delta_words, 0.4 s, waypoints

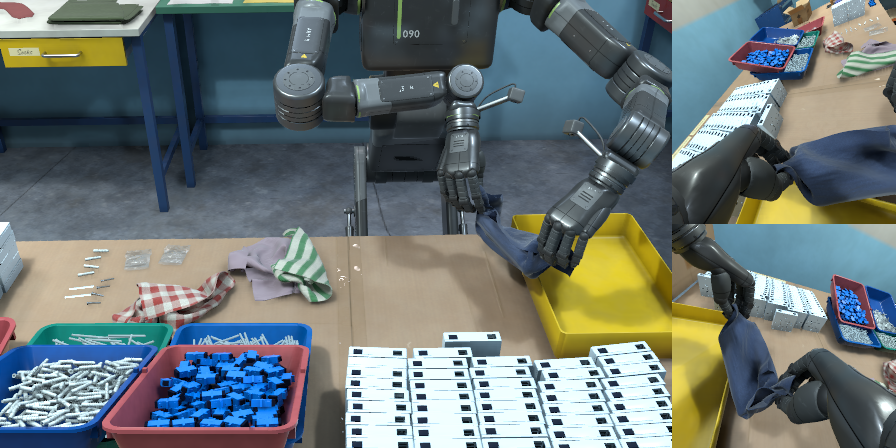R 257 675 1134, 28 95 -12, -39 0 -92, 0, tips 14 43 123, 22 57 126, 5 54 124, -12 51 122, -27 53 109. L 352 673 972, -10 99 12, 78 0 62, 0, tips 18 -41 123, 22 -57 126, 4 -54 125, -12 -49 122, -27 -51 109. Base. Camera 808, -1 53 85, 100 1 0

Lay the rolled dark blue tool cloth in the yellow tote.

R right 41 away 2 tipnear 1 cw 4 tipright 2t502506498i499493498m500500500r500500500l500500500 L right 14 near 19 tipaway 1 cw 7 tipleft 1t500480491i498515494m500506497r500500500l500500500 B500500500
